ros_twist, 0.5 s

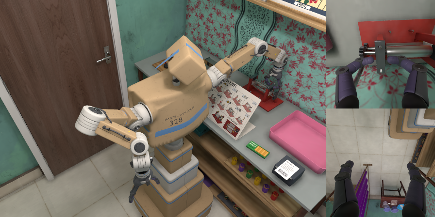R 274 -383 229, 0 0 -100, 0 100 0, 126, tips 0 -74 146, 0 74 147. L 110 779 136, 0 0 -100, -100 2 0, 28, tips 0 23 130, 0 -22 131. Base. Camera 833 -683 1345, -58 43 -69, 61 80 -2

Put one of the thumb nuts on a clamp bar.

right_twist: {linear: {x: 0.000, y: -0.001, z: 0.000}, angular: {x: 0.00, y: 0.00, z: 0.00}}
right_gripper: {position: 0.126}
right_thumb: {thumb_x: 0.000, thumb_y: 0.000, thumb_z: 0.000}
right_index: {index_x: 0.000, index_y: 0.000, index_z: 0.000}
left_twist: {linear: {x: -0.051, y: -0.015, z: 0.115}, angular: {x: 0.01, y: 0.00, z: 0.17}}
left_gripper: {position: 0.029}
left_thumb: {thumb_x: 0.000, thumb_y: 0.000, thumb_z: 0.000}
left_index: {index_x: 0.000, index_y: 0.000, index_z: 0.000}
cmd_vel: {linear: {x: 0.000, y: 0.000}, angular: {z: 0.000}}
